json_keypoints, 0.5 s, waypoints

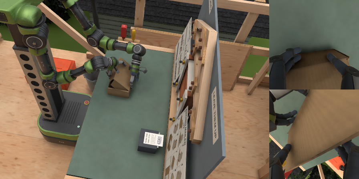R 481 -33 137, 23 30 -92, -65 -66 -38, 115, tips 0 -70 144, 12 65 145, -12 58 148. L 605 -63 78, 3 -24 -97, -17 -96 24, 70, tips 0 44 146, 12 -43 147, -12 -43 147. Base. Camera 703 -1162 1472, -5 60 -80, 98 16 6
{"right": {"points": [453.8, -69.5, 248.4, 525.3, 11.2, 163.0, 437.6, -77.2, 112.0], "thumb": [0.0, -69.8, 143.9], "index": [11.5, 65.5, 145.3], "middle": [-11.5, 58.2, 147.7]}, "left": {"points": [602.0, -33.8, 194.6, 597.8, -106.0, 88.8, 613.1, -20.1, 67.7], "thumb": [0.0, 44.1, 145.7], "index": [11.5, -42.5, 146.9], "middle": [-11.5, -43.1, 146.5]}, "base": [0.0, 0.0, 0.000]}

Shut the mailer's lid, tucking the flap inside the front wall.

{"right": {"points": [470.1, -76.4, 241.0, 515.7, 8.3, 151.3, 464.9, -77.3, 109.6], "thumb": [0.0, -54.1, 147.1], "index": [11.5, 56.0, 147.5], "middle": [-11.5, 54.8, 147.7]}, "left": {"points": [600.9, -34.0, 193.7, 595.7, -107.4, 88.3, 612.2, -19.0, 66.5], "thumb": [0.0, 46.3, 145.9], "index": [11.5, -42.8, 146.9], "middle": [-11.5, -42.9, 146.5]}, "base": [0.0, -0.1, 0.000]}
